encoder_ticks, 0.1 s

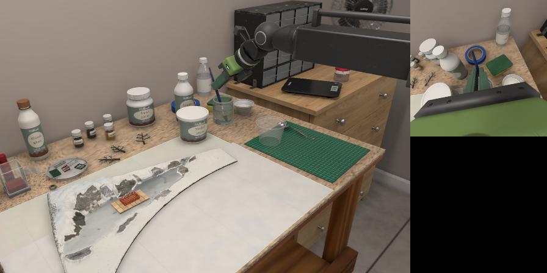R joints -50 233 0 -44 0, 655 718 125, 47 55 -69, 76 -64 0, 7. Torso joints 662. Camera -362 663 482, 88 9 -47, 8 -100 -3
1480,233,2045,1553,2049,7,662

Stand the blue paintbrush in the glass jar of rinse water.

1480,232,2045,1557,2049,0,657
